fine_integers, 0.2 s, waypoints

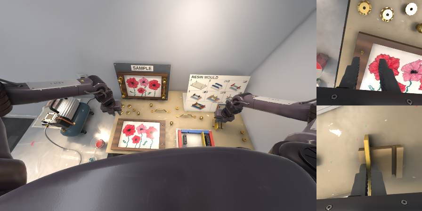R 376 -492 45, 0 0 -100, -38 -92 0, 5. L 482 229 144, 0 0 -100, 0 -100 0, 30. Base. Camera 124 -10 791, 51 -7 -86, -13 -99 0
37596,-49192,4490,-30795,6151,69,491,48186,22936,14406,-31373,-15,75,2985,0,0,0

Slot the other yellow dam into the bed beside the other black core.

37613,-49279,5668,-30796,6149,69,0,48159,22940,14415,-31379,-13,82,2986,-12,-16,1
